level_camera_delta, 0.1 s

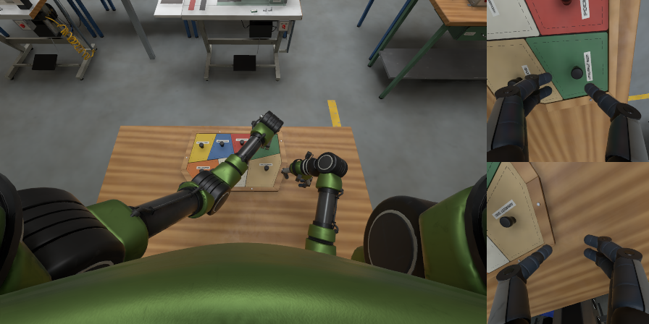R 220 804 272, 0 100 0, 91 0 -41, 48, tips 0 -33 146, 12 32 146, -12 32 147. L 116 835 484, -3 100 -3, 30 4 95, 49, tips 0 34 145, 12 -32 147, -12 -32 147. Base. Head 0 66. Camera 1781, 0 91 41, 100 0 0

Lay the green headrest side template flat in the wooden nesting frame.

R500500500500500500501t500500500i500501500m500501500 L499470442503500498499t500500500i500499500m500499500 B500500500 E501500
